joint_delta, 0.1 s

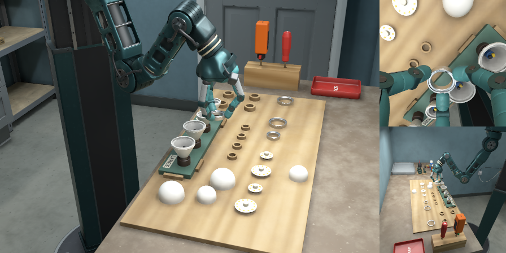R joints -23 18 123 20 -104 159, 428 186 147, 2 -1 -100, -57 -82 0, 32, tips 0 -25 152, 20 11 151, -22 13 151. Torso joints 719. Base. Camera 1313 -286 642, -81 36 -47, 42 91 -3

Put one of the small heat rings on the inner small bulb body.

R461444563534480481485t500510496i490492496m512490494 B500500500
